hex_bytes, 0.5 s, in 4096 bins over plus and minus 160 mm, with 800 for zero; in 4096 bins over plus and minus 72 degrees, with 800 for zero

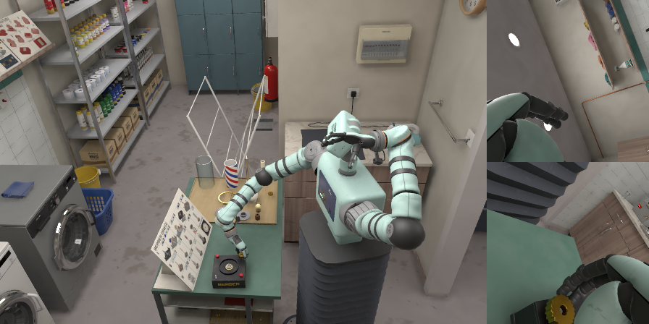R -88 1403 1244, 0 100 0, 62 0 -79, 31, tips 12 17 105, 20 61 105, 5 61 105. L 238 629 921, -71 21 -67, 68 44 -58, 81, tips 13 10 103, 18 -89 104, 3 -90 105. Base. Camera 2340, -3 57 82, 100 6 0

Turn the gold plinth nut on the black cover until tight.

7F38087F880080122D9CC8008008008008008008008008007FA80880C800800800000800800800800800800800800800800800800
